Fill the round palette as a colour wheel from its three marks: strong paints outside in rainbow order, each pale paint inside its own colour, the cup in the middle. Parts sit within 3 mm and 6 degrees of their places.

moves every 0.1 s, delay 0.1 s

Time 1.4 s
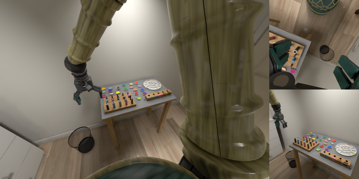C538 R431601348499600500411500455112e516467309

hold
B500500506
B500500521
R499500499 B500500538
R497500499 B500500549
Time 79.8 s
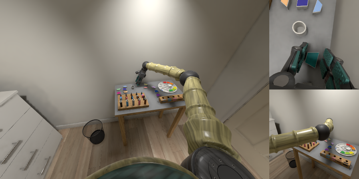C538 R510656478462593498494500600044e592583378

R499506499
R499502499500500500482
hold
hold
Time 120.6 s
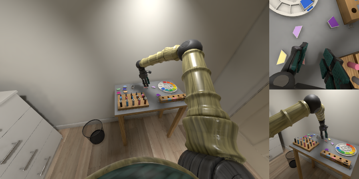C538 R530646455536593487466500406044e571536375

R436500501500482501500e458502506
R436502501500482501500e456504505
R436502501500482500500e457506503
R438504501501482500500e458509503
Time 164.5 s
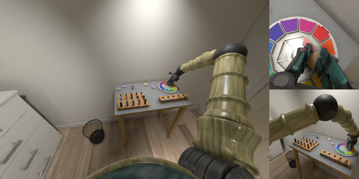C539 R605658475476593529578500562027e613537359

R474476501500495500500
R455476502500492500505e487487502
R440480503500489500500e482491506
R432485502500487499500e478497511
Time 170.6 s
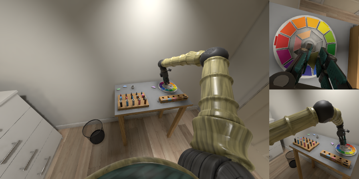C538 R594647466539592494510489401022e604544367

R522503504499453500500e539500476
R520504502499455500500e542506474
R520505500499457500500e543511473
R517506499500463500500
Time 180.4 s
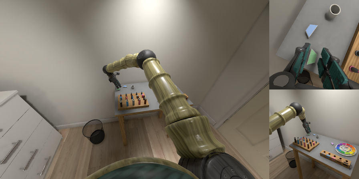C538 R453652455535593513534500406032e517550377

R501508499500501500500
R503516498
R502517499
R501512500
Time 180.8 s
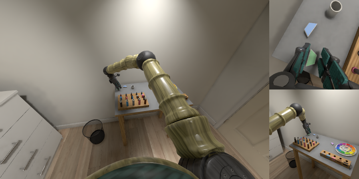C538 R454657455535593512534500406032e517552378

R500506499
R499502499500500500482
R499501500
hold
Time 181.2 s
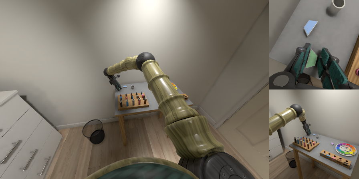C538 R454659455535593512534500406023e516553378

hold
R500499500
R501492500
R503484500501502500490e506492500
R517477499501511500500
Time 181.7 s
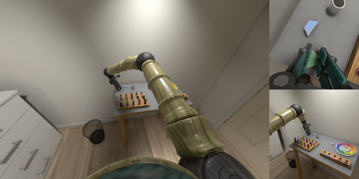C538 R454659455535593512534500406022e516553378

R533475498501521500500
R547478499501530500500
R556484499501536500500e537490504
R560489499501539499500e540494504
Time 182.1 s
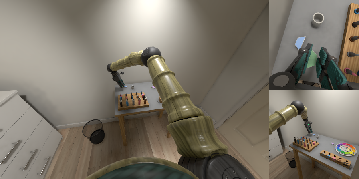C538 R467649455537593504506502400022e526545378

R560491499501539499500e540495503
R560493499501540499500e541496502
R560494499501540499500e542497501
R559496499500540498500e541499499
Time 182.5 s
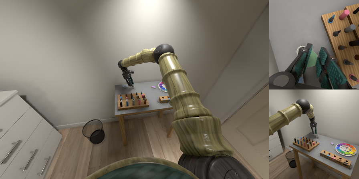C538 R492645455534593485450504413022e544543379

R559497499500539498500e542500498
R558497500501539498500e545500496
R558498500501539498500
R558499501500539498500
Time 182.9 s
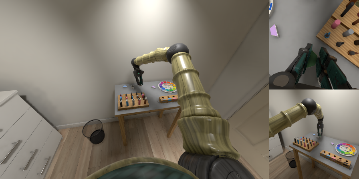C538 R518644455522593469410506456022e563542378

R557499502500539498500
R557500502500539498500e546504490
R558501502500538498500e547506488
R558501503499538498500e543506487
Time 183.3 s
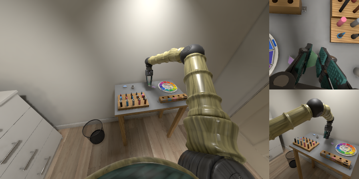C538 R543644455503592462401509514022e582543375

R558502503499538498500e542505485
R556503503499538498500e542506483
R557504503499538498500e540507483
R557506503499537499500
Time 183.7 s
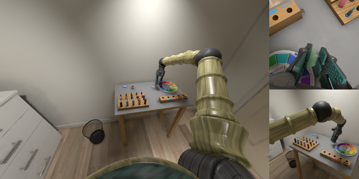C538 R569645457483592465426512566022e601546369

R555507504500536499500
R547508503499530499500
R536508502499524499500
R522508501500516499500
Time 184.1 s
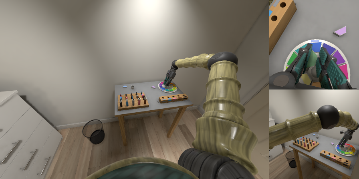C538 R592649459468592476469514594022e615549362

R510506499500508499500
R502501498500503499500
hold
R495496497
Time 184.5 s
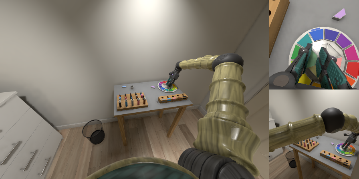C539 R596653458465592481484514598022e615549357

hold
hold
hold
R496498497
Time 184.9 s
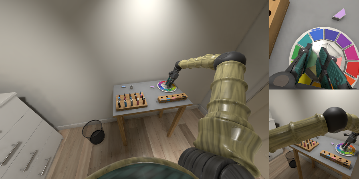C539 R593653457465592481484514598022e613547355

R495498497
R495499496
R496499497
hold
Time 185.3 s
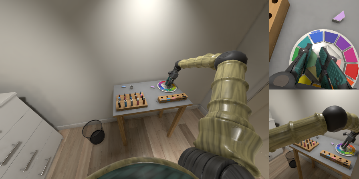C539 R592652456465592481484514598022e614546355

hold
R501502499
hold
R503505500500501500500
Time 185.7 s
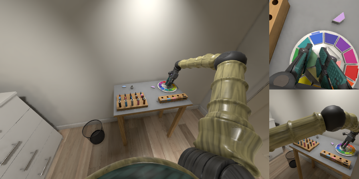C539 R593651457465592481484514598022e616547356

R506508500
R506510500500501500500
R503510500
R501508500e501514503
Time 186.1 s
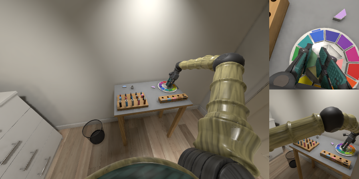C539 R597653458465592481485514598022e617549358

Re502511501
hold
hold
R499499499
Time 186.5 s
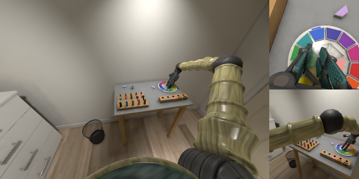C539 R598656458465592481486514598022e618552359

hold
hold
R500499499
R500500499
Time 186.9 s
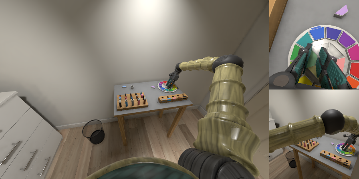C539 R597656458465592481486514598022e617551358

hold
hold
hold
R496498497
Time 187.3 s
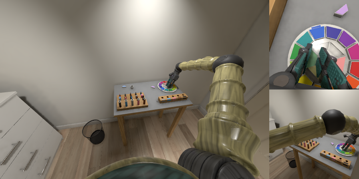C539 R597656457465592481486514598022e616551357

R494498497
R495501497
R497504498
R498504500
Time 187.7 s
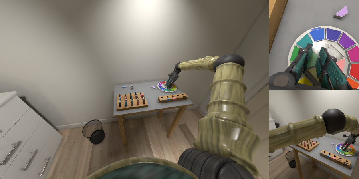C539 R595656457465592481485514598022e616550357

R499501501501500500500
R500502499506500501500
R501503496512500502500
R500503494510500502500
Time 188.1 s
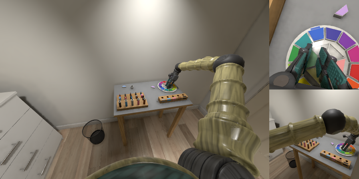C539 R595657457465592485485511598022e618550356

R500502496506500501500
hold
hold
hold
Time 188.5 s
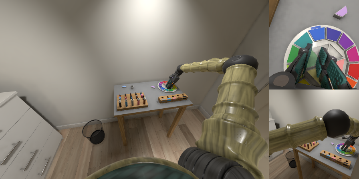C539 R596658456463593495485500599022e625549351

R499501499500500500510
R499501499500500500505
hold
hold
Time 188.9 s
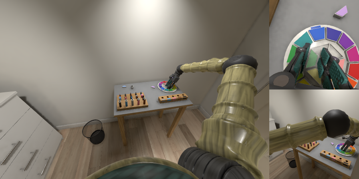C539 R596658457463593495485500599028e625549351

R499495498
R499488498
R492484499500492500500
R480483499500479500500
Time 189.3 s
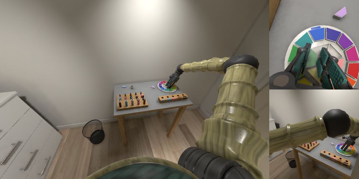C539 R596656456463593495485500599027e625548350

R468486500500467500505
R460489500500460500500e463509529
R457491499500456499500e459512531
R456493499500455499500
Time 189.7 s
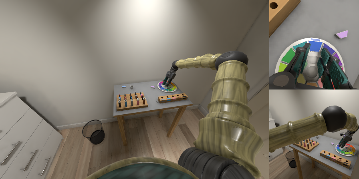C539 R583650456468593479444499583032e613546356

R457495500500456500500
R456496501500456500500
R457496502500456500500e457512523
R458498503500456500500
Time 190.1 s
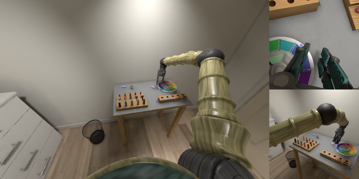C539 R565648457489593465405500530032e594546367

R458499504500456500500
R457500506500456500500
R458502507499457501500e463502510
R458502508499458501500e466499507
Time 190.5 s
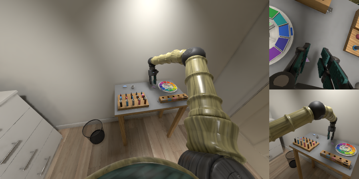C538 R550645460514593465406501465032e581546376

R455502508500458501500e465495506
R446498506501459500500e464493504
R441496505501461500500e464495503
R439498505500463500500e464499503
